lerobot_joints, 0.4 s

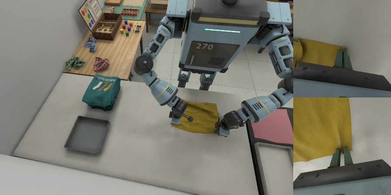R joints 85 28 -111 87 -104 62 -20, 452 -152 814, 2 -1 -100, 100 -8 2, 12. L joints 85 23 -111 80 81 -62 -33, 471 128 814, 1 -1 -100, 100 -7 1, 3. Torso joints 512. Base. Camera 837 -239 1741, -50 -13 -86, -19 98 -3
{"right_j1.pos": 84.8, "right_j2.pos": 27.6, "right_j3.pos": -110.9, "right_j4.pos": 86.6, "right_j5.pos": -103.5, "right_j6.pos": 62.3, "right_j7.pos": -20.4, "right_grip.pos": 11, "left_j1.pos": 84.9, "left_j2.pos": 22.6, "left_j3.pos": -110.6, "left_j4.pos": 79.6, "left_j5.pos": 80.8, "left_j6.pos": -61.8, "left_j7.pos": -32.6, "left_grip.pos": 3, "t1.pos": 512.2, "forward.pos": 0.0, "left.pos": 0.0, "turn_left.pos": 0.0}

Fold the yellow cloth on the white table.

{"right_j1.pos": 84.6, "right_j2.pos": 28.1, "right_j3.pos": -111.2, "right_j4.pos": 87.8, "right_j5.pos": -104.5, "right_j6.pos": 61.9, "right_j7.pos": -19.3, "right_grip.pos": 3, "left_j1.pos": 84.7, "left_j2.pos": 22.6, "left_j3.pos": -110.7, "left_j4.pos": 79.4, "left_j5.pos": 80.9, "left_j6.pos": -61.6, "left_j7.pos": -32.7, "left_grip.pos": 5, "t1.pos": 511.6, "forward.pos": -0.1, "left.pos": 0.1, "turn_left.pos": 0.0}
